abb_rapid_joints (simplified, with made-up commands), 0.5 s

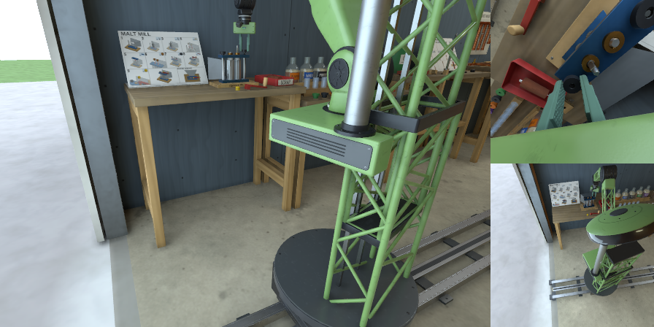R joints 17 37 92 0 51 -152, 863 -245 971, 0 0 -100, 71 70 0, 27. Torso joints 560. Base. Camera -367 773 1018, 70 -59 -40, -64 -77 1
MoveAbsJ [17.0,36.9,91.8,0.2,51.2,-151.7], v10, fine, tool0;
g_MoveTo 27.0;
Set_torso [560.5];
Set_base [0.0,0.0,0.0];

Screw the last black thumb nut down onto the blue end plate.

MoveAbsJ [16.9,37.1,92.1,-0.3,50.5,-144.9], v10, fine, tool0;
g_MoveTo 0.0;
Set_base [0.1,0.2,0.0];
